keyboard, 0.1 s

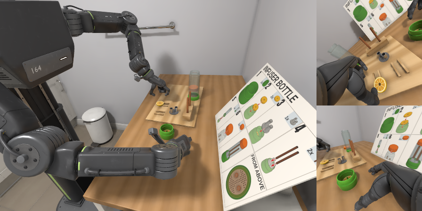R 22 434 399, -29 70 66, 92 0 40, 81, tips 13 -8 104, 20 86 105, 5 86 105, -8 34 55, -18 33 50. L -24 402 701, 0 100 0, -99 0 13, 34, tips 12 -7 93, 12 -71 93, 5 -37 62, -9 -34 55, -18 -34 49. Base. Camera 471, -5 55 83, 100 8 0

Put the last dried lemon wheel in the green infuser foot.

L> f1 x1
